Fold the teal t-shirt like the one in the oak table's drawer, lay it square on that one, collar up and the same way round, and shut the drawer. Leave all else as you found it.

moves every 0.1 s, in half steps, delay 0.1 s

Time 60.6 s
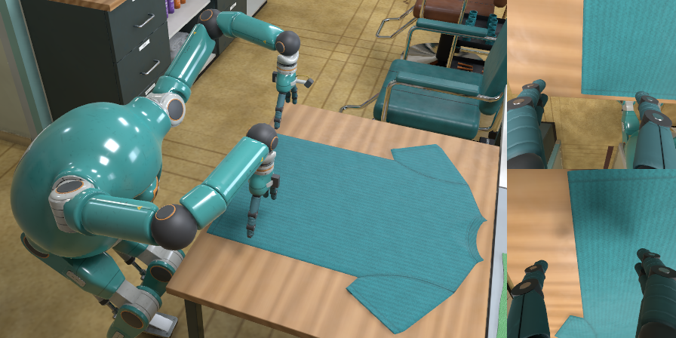C540 R509747507500600501535499594126t500425646i512574647m488574647e464702448 L528743614500600501465501406126t500575645i512426647m488426647e472692662

hold
B499501500
B496504500
B491508500
B487512500
B483516499
B479519499
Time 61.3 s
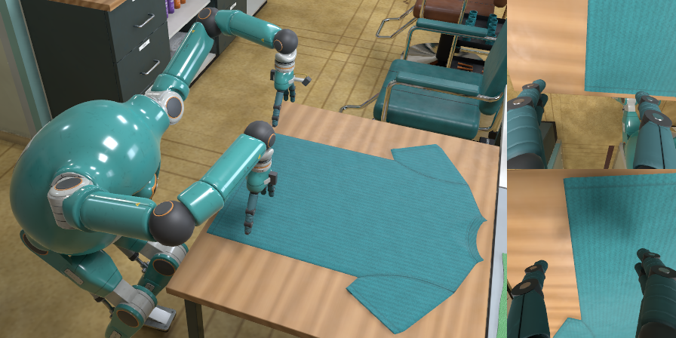C540 R506747512500600501535499594126t500425646i512574647m488574647e460702454 L526743619500600501465501406126t500575645i512426647m488426647e469692668

B475522499
B471526499
B468529499
B466531499
B464533499
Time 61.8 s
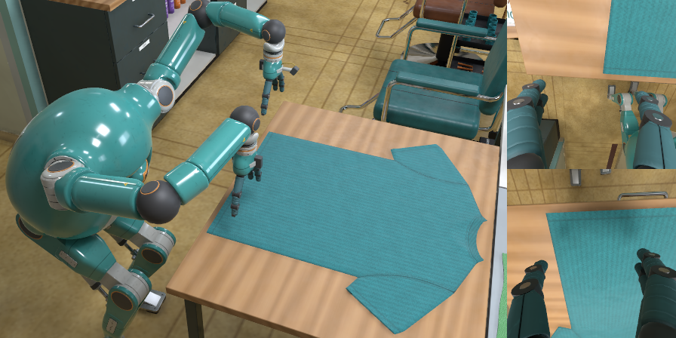C540 R498747527500600501535499594126t500425646i512574647m488574647e452702469 L518743635500600501464501407126t500575645i512426647m488426647e461692683

B462534499
B461536499
B460537499
B459538499
B458538499
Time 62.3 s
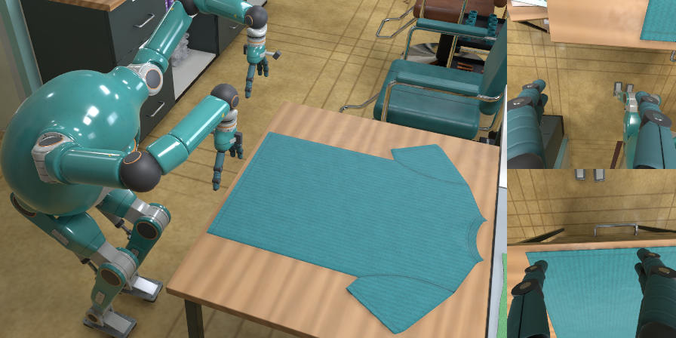C540 R484747553500600501535499593126t500425646i512574647m488574647e439702494 L505743660500600501464501407126t500575645i512426647m488426647e449692708

B459537499
B460536499
B461536499
B462535499
B464532499
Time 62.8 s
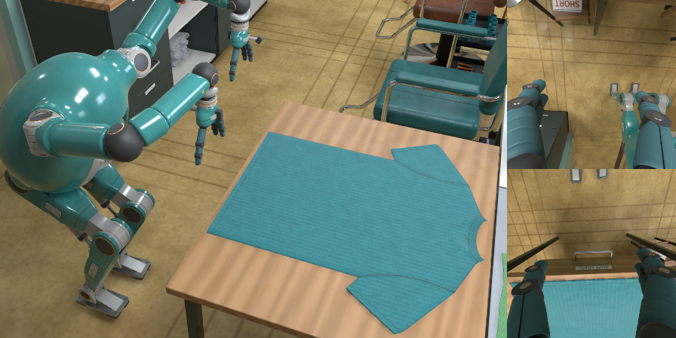C540 R470747579500600501536499593126t500425646i512574647m488574647e424702521 L491743686500600501464501407126t500575645i512426647m488426647e435692735

B467530499
B470528499
B473525499
B476521499
B480518499
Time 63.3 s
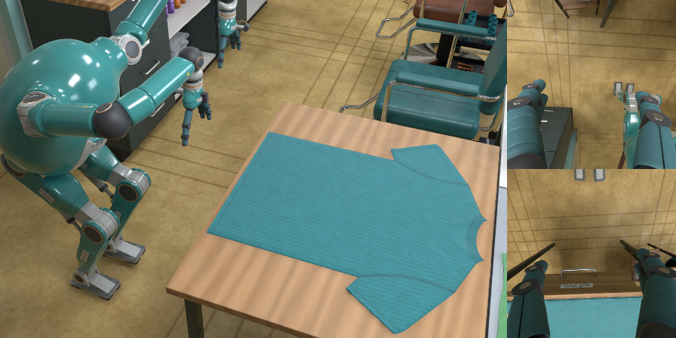C540 R459747601500600501536499593126t500425646i512574647m488574647e413702542 L481743708500600500463501407126t500575645i512426647m488426647e425692756

B484515500
B488511500
B492507500
hold
hold
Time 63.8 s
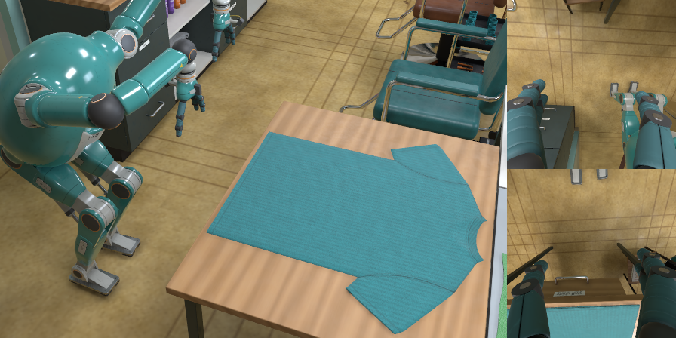C540 R454747611500600501536499593126t500425646i512574647m488574647e408702552 L476743718500600500463501407126t500575645i512426647m488426647e420692766

hold
hold
hold
hold
hold
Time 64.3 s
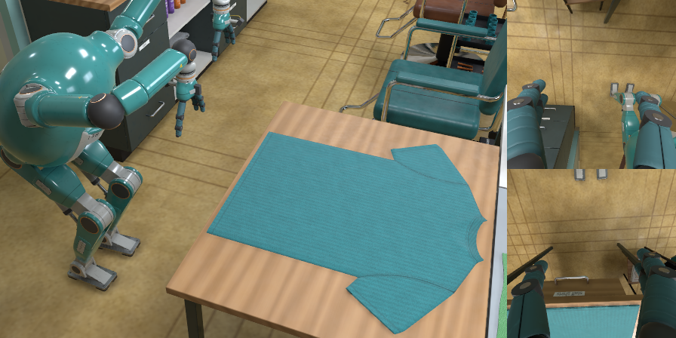C540 R454747610500600501536499593126t500425646i512574647m488574647e408702552 L476743717500600501463501407126t500575645i512426647m488426647e420692766

R502512491506510489500t500506500i500494500m500494500
R504524483509518477500t500512500i500488500m500488500
R505530476510520473500t500511500i500489500m500489500
R505530478512520471500t500509499i500490499m500490499
R506530480512522473500t500507500i500489500m500489500
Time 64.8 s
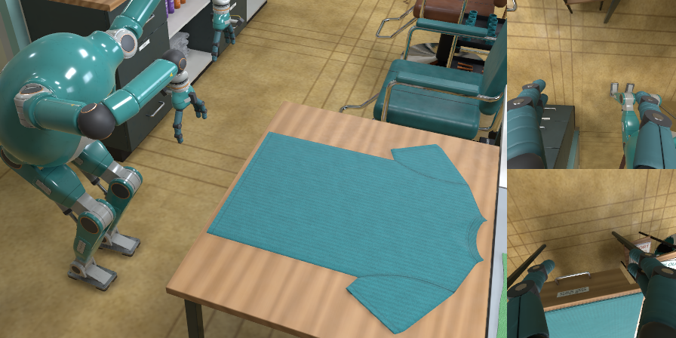C540 R456753607517598506547486587108t500437646i512562647m488562647e403705544 L476743717500600501463501407126t500575645i512426647m488426647e420692766

R506528480512522473500t500506500i500489500m500489500
R506528480512520473500t500506500i500488500m500488500
R505530478512520473500t500507500i500489500m500489500
R505530478510520473500t500507500i500489500m500489500
R506530480510522473500t500508500i500488500m500488500
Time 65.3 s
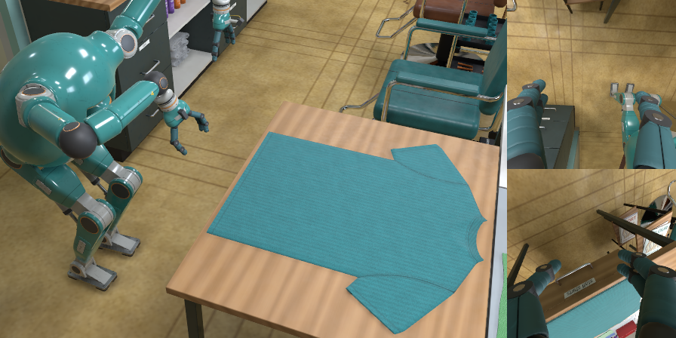C540 R458760601544589511556463574081t500447646i512545647m488545647e393711532 L476743717500600501463501407126t500575645i512426647m488426647e420692766

R506530480512522473500t500509500i500495500m500495500
R506530480512520473500t500509500i500495500m500495500
R506530480510520473500t500509500e475526479
R506530480510522471500t500504500e480534482
R506530482512522471500t500506499i500493499m500493499e482544483
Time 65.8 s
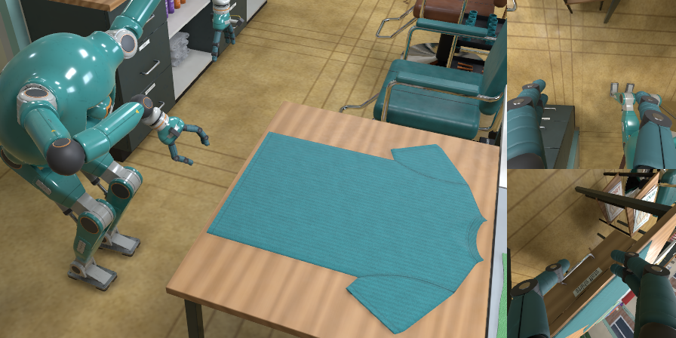C540 R460769595569572509557439555058t500460646i512535647m488535647e384721525 L476743717500600501463501407126t500575645i512426647m488426647e420693766

R506530480512520473500t500503500i500499500m500499500
R506530480510520473500t500507499i500495499m500495499
R508530480510522471500t500502500i500502500m500502500
R508530482512522471500
R506530482512520473500
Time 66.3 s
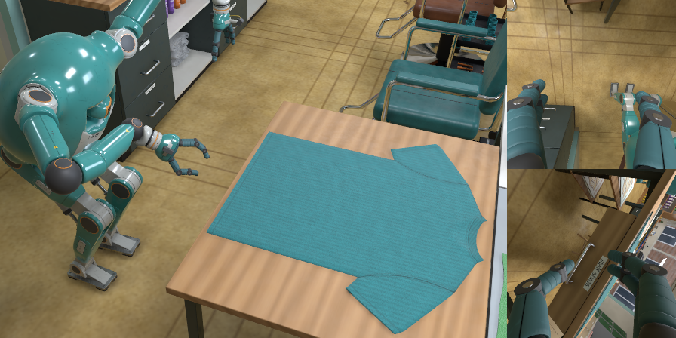C540 R462776591585553501549421538049t500466645i512532646m488532646e381733523 L476743717500600501463501407126t500575645i512426647m488426647e420692766

R506528482510520473500t500499500
R508528482510522471500
R508530482510522471500
R506530482510520471500
R506530482512520471500e496562519
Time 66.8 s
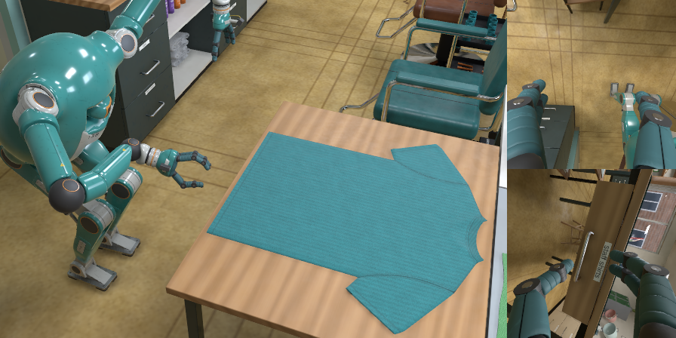C540 R465784585594530488532407520052t500465645i512534646m488534646e379751525 L476743717500600501463501407126t500575645i512426647m488426647e420692766

R507530484512522473500
R509530484510522473500
R508530482510520471500
R508532482510520471500
R507528484511520475500
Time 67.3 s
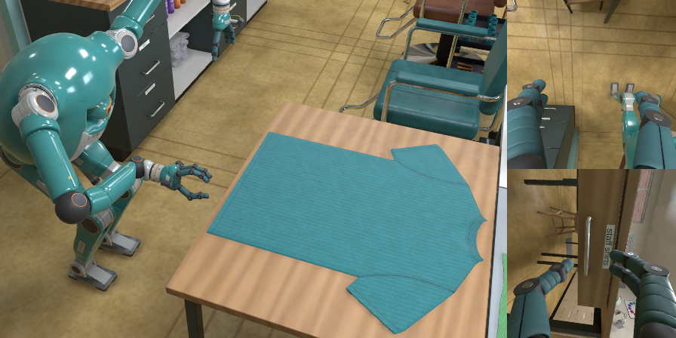C540 R467792580595507471509401505052t500465645i512534646m488534646e378768531 L476743717500600501463501407126t500575645i512426647m488426647e420693766

R504516491507512484500
R502506498
R500500500
hold
R504500499
R525500492
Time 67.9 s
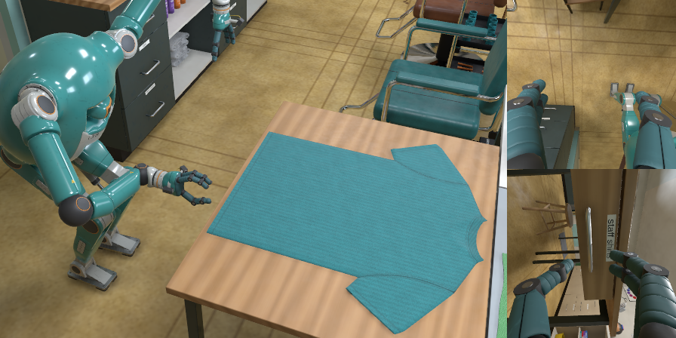C540 R468795578593500464500400500052t500465645i512534646m488534646e378776536 L476743717500600501463501407126t500575645i512426647m488426647e420693766

R546500488e522488505
R556502484e526484509
R556504484500500502500e524488509
R556502484e523492509
R552502484e521494512
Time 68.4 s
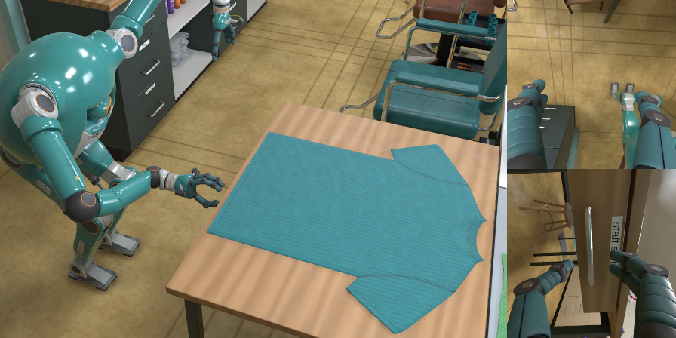C540 R481795574593500463500400500052t500465645i512534646m488534646e384773538 L476743717500600501463501407126t500575645i512426647m488426647e420693766

R532502489e514494507
hold
hold
hold
Rt500504500i500496500m500496500
Rt500505500i500495500m500495500
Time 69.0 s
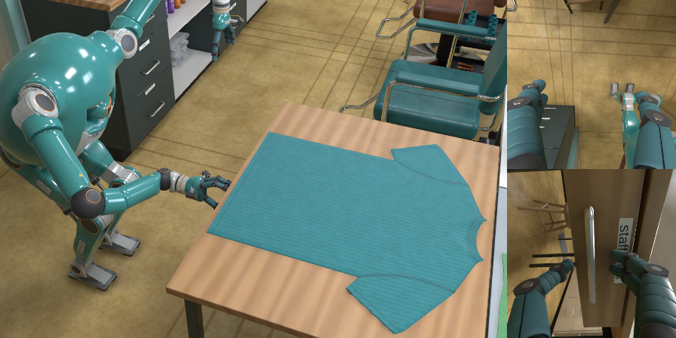C540 R486796572593500464500400500052t500465645i512534646m488534646e386772539 L476743717500600501463501407126t500575645i512426647m488426647e420692766

Rt500505500
Rt500505500i500495500m500495500
Rt500505500i500495500m500495500
Rt500505500i500495500m500495500
Rt500505500i500495500m500495500
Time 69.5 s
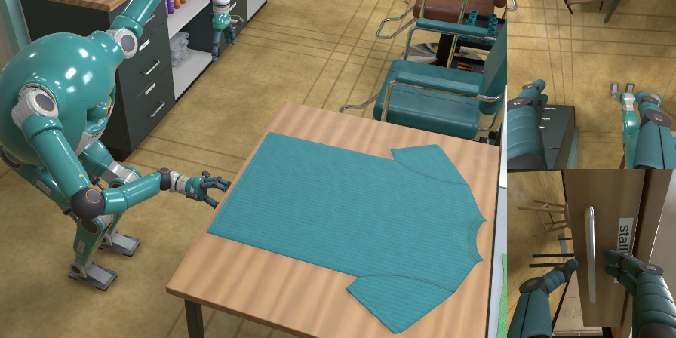C540 R486796572593500464500400500037t500472645i512527646m488527646e386772539 L476743717500600501463501407126t500575645i512426647m488426647e420692766

Rt500505500i500495500m500495500
Rt500505500i500495500m500495500
Rt500505500i500495500m500495500
Rt500505500i500495500m500495500
Rt500505500i500495500m500495500
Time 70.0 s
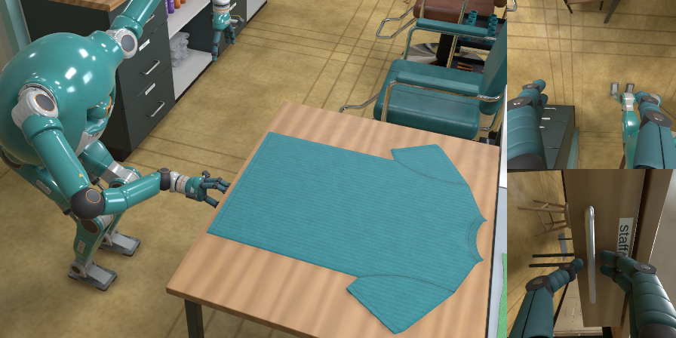C540 R486796572593500464500400500021t500481645i512519646m488519646e386772539 L476743717500600501463501407126t500575645i512426647m488426647e420692766

Rt500505500i500495500m500495500
Rt500505500i500495500m500495500
Rt500505500i500495500m500495500
Rt500505500i500495500m500495500
Rt500505500i500495500m500495500
